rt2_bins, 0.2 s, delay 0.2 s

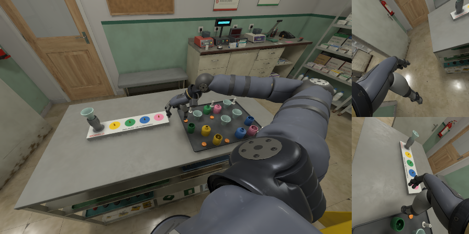R 445 -347 158, 0 0 -100, 86 52 0, 64, tips 15 8 125, 24 87 126, 6 86 125, -10 40 66, -21 39 60. L 349 505 295, 0 0 -100, -100 0 0, 96, tips 15 12 123, 21 -106 124, 4 -106 125, -13 -107 122, -28 -104 102. Base. Head -41 45. Camera 112 -53 592, 54 -46 -70, -65 -76 0

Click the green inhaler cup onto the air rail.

0 116 105 111 128 128 136 86 128 128 128 128 128 128 128 128 128 128 128 128 128 128 128 128 128 128 128 128 128 0 128 128 128 128 128 128 128 128 128 128 128 128 128 128 128 128 128 128 128 128
